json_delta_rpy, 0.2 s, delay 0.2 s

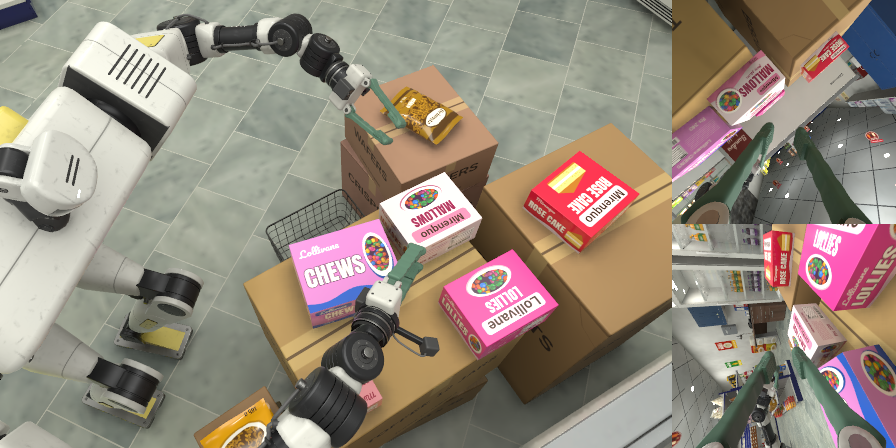R 734 199 727, 21 93 -30, 4 -31 -95, 26. L 623 502 708, 82 -55 -18, 46 43 78, 32. Camera 747 -254 1582, -17 49 -86, 96 28 -3

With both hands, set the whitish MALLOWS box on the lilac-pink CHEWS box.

{"right": {"position": {"x": 8.7, "y": 11.5, "z": -13.6}, "rotation": {"roll": 1.8, "pitch": 4.4, "yaw": -0.1}}, "left": {"position": {"x": 7.0, "y": -7.2, "z": -7.0}, "rotation": {"roll": 0.5, "pitch": -2.8, "yaw": -1.7}}}
